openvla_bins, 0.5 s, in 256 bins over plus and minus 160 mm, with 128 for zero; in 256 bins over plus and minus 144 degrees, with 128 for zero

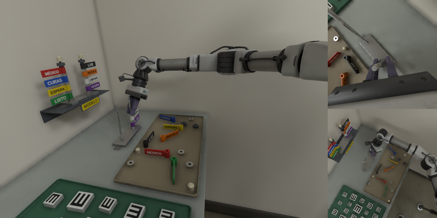R -153 13 736, -29 96 4, -70 -24 67, 21. Camera 381, -5 -92 -38

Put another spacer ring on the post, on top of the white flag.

128 124 127 128 128 128 75
